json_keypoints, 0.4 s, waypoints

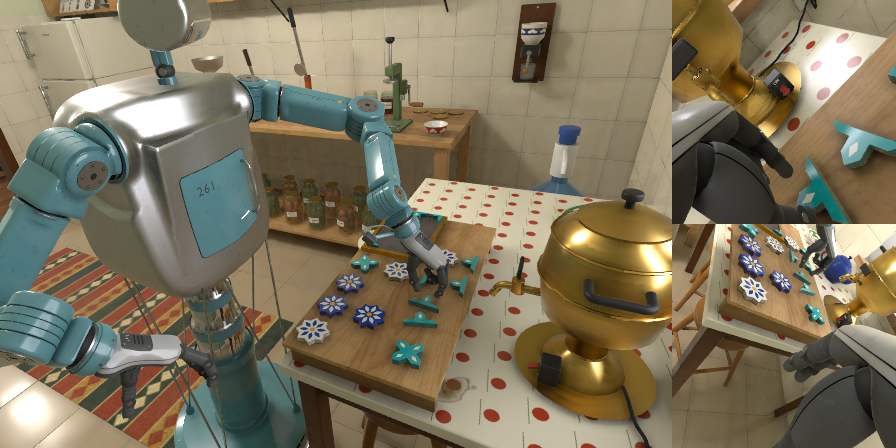R 307 -369 196, 0 0 -100, 57 82 0, 96, tips 15 -12 123, 21 106 124, 4 106 125. L 571 111 109, 0 0 -100, -99 11 0, 18, tips 15 -24 124, 16 -70 125, 6 -44 74. Base. Camera 750 -607 694, -42 77 -48, 89 45 -8
{"right": {"points": [307.3, -368.6, 315.5, 274.2, -416.5, 195.6, 340.5, -321.3, 195.5], "thumb": [15.1, -12.1, 123.1], "index": [21.2, 105.7, 124.2], "middle": [4.1, 106.3, 125.3]}, "left": {"points": [570.8, 111.5, 229.4, 552.1, 113.4, 109.4, 590.0, 109.3, 109.5], "thumb": [15.1, -23.6, 124.4], "index": [15.5, -69.7, 125.0], "middle": [6.0, -43.7, 74.0]}, "base": [0.0, 0.0, 0.000]}

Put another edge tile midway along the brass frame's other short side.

{"right": {"points": [307.3, -368.8, 315.5, 274.3, -416.7, 195.6, 340.6, -321.6, 195.5], "thumb": [15.0, -12.0, 123.1], "index": [21.2, 105.6, 124.3]}, "left": {"points": [570.8, 111.3, 205.8, 552.0, 113.2, 85.7, 590.3, 109.1, 85.8], "thumb": [15.0, -25.0, 124.4], "index": [15.4, -69.6, 125.4], "middle": [5.9, -43.6, 73.8]}, "base": [0.1, 0.0, 0.000]}
